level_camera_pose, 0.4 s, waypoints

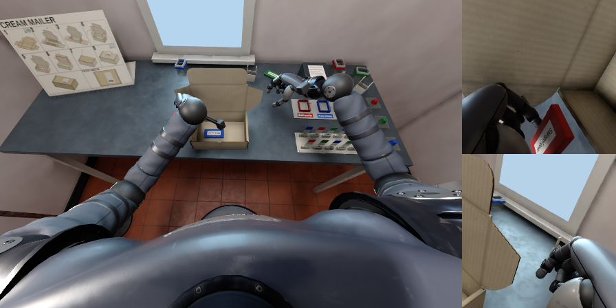R 158 463 458, -43 90 10, -33 -26 91, 28, tips 16 17 124, 15 77 125, 6 44 74, -10 40 66, -21 39 60. L -190 513 408, -57 82 7, -10 1 -99, 26, tips 14 -17 125, 15 -70 125, 7 -45 62, -10 -43 56, -22 -42 51. Base. Camera 1385, 0 90 43, 100 0 0
R540616365457590510467474591028t500500500i500500500m500500500r500500500l500500500 L453628352443582507490501401026t500500500i500500500m500500500r500500500l500500500 B500500500

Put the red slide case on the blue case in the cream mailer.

R540616364457590510467474591028i501500500m500500499 L476630350443582503497502400011t501492499i500507499m500500502r500500501l500500501
